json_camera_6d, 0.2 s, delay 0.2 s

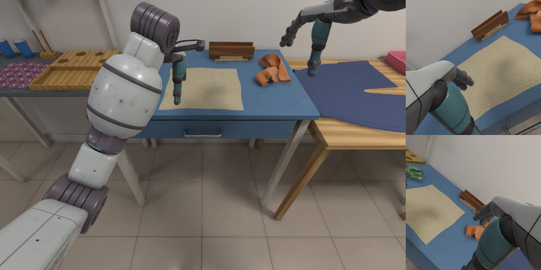R 274 -229 566, -6 57 82, -24 -81 54, 119, tips 21 -14 152, 33 129 154, 9 130 155. L -82 -164 677, 0 70 72, 0 72 -70, 119, tips 21 14 152, 33 -129 154, 9 -130 154. Base. Head 0 46. Camera 604, 0 -69 -72
{"right": {"position": [0.274, -0.229, 0.566], "rotation": [-0.969, 0.160, -0.187, -0.238, -0.807, 0.541], "gripper": 0.119, "thumb": [0.021, -0.014, 0.152], "index": [0.033, 0.129, 0.154], "middle": [0.009, 0.130, 0.155]}, "left": {"position": [-0.082, -0.164, 0.677], "rotation": [1.000, 0.000, 0.001, 0.001, 0.719, -0.695], "gripper": 0.119, "thumb": [0.021, 0.014, 0.152], "index": [0.033, -0.129, 0.154], "middle": [0.009, -0.130, 0.154]}, "base": [0.000, 0.000, 0.000], "head": [-0.001, 0.803]}

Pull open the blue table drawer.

{"right": {"position": [0.260, -0.243, 0.559], "rotation": [-0.964, 0.191, -0.182, -0.260, -0.805, 0.533], "gripper": 0.119, "thumb": [0.021, -0.014, 0.152], "index": [0.033, 0.130, 0.154], "middle": [0.009, 0.130, 0.155]}, "left": {"position": [-0.082, -0.164, 0.677], "rotation": [1.000, 0.000, 0.001, 0.001, 0.719, -0.695], "gripper": 0.119, "thumb": [0.021, 0.013, 0.152], "index": [0.033, -0.130, 0.154], "middle": [0.008, -0.130, 0.154]}, "base": [0.000, 0.000, 0.000], "head": [-0.003, 0.804]}
